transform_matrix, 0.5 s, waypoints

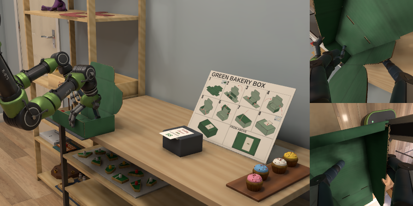R 535 -40 36, -32 12 -94, -94 9 33, 80, tips 0 -49 146, 12 48 147, -12 48 147. L 632 138 81, -5 -69 -72, 73 47 -50, 99, tips 0 59 145, 12 -58 147, -12 -57 147. Base. Camera -259 -1477 614, 62 74 -28, 77 -64 1
right matrix: -0.119 -0.939 -0.322 0.535 -0.990 0.086 0.116 -0.040 -0.082 0.332 -0.940 0.036; gripper: 0.080; thumb: 0.000 -0.049 0.146; index: 0.012 0.048 0.147; middle: -0.012 0.048 0.147
left matrix: -0.686 0.727 -0.046 0.632 0.545 0.470 -0.694 0.138 -0.483 -0.501 -0.718 0.081; gripper: 0.099; thumb: 0.000 0.059 0.145; index: 0.012 -0.058 0.147; middle: -0.012 -0.057 0.147
base: 0.000 0.000 0.000

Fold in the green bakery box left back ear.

right matrix: -0.124 -0.941 -0.314 0.535 -0.988 0.086 0.130 -0.040 -0.096 0.326 -0.941 0.016; gripper: 0.082; thumb: 0.000 -0.051 0.146
left matrix: -0.686 0.726 -0.044 0.632 0.543 0.471 -0.695 0.138 -0.484 -0.501 -0.718 0.081
base: 0.000 -0.001 0.000
